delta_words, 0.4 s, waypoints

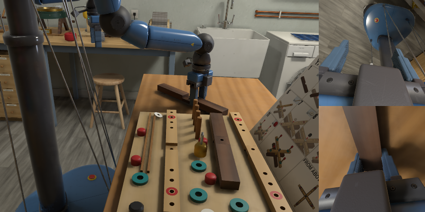R 163 415 953, 0 100 1, -74 1 -67, 39. L -286 262 1255, 0 100 0, 39 0 -92, 94. Base. Camera 438, 1 42 91, 100 -3 0

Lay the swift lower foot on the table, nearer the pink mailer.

R left 2 down 7 tipaway 0 close 10 L right 0 B500500500
